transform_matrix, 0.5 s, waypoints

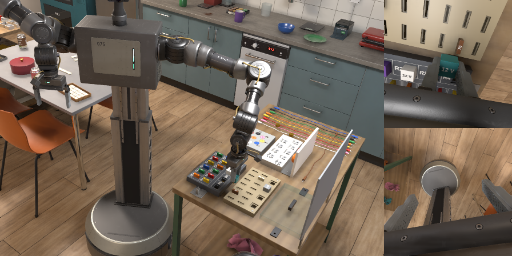R 379 -199 355, 0 0 -100, 0 -100 0, 110. L 380 568 67, 1 1 -100, 87 -50 0, 27. Base. Camera 1693 430 1169, -83 -4 -55, -9 99 6
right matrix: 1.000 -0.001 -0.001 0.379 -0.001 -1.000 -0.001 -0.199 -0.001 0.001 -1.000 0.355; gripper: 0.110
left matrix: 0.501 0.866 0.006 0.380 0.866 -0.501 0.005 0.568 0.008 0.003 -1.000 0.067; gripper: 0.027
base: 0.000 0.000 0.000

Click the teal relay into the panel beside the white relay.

right matrix: 1.000 -0.001 0.000 0.379 -0.001 -1.000 0.000 -0.199 0.000 0.000 -1.000 0.355
left matrix: 0.500 0.866 0.002 0.332 0.866 -0.500 -0.001 0.523 0.000 0.002 -1.000 0.042; gripper: 0.000
